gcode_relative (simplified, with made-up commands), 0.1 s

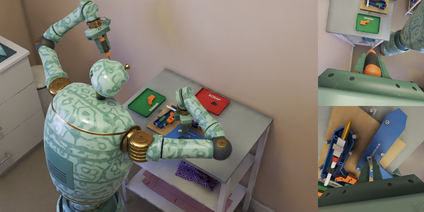R 444 -213 49, 0 0 -100, -64 -77 0, 11. L 448 293 256, 0 -43 -90, -100 0 0, 31. Base. Camera -623 -1019 1514, 53 48 -70, 67 -75 0

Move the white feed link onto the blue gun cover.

T1 G91 G1 X-0.1 Y0.0 Z-0.6 A0.0 B0.0 C0.0 S0.1
T2 G91 G1 X0.0 Y0.0 Z0.0 A0.0 B0.0 C0.0 S0.0
